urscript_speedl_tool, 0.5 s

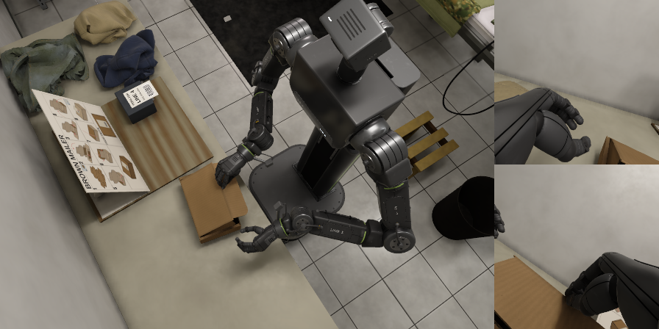R -38 1207 378, -38 77 -51, -65 -62 -45, 0, tips 12 35 104, 18 42 105, 3 40 106, -11 39 102, -23 40 92. L 23 1205 208, -79 55 26, 40 15 90, 19, tips 13 -25 103, 17 -56 105, 3 -57 105, -10 -57 102, -23 -59 92. Base. Camera 2189, 3 94 35, 100 -3 0

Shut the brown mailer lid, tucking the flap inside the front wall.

speedl(in_tool([0.000, 0.001, 0.001, 0.00, 0.00, 0.00]), a=5) # right
rq_move(255) # right
set_thumb([0.000, 0.006, -0.002]) # right
set_index([-0.001, -0.003, -0.002]) # right
set_middle([-0.001, -0.001, 0.000]) # right
set_ring([0.001, 0.002, -0.001]) # right
set_little([0.000, 0.000, 0.000]) # right
speedl(in_tool([0.065, -0.091, 0.139, -0.79, -0.58, 0.56]), a=5) # left
rq_move(216) # left
set_thumb([0.000, -0.011, -0.001]) # left
set_index([0.001, 0.007, 0.000]) # left
set_middle([0.000, 0.002, 0.001]) # left
set_ring([0.000, 0.000, 0.000]) # left
set_little([0.000, 0.000, 0.000]) # left
set_base([0.000, 0.000, 0.000])
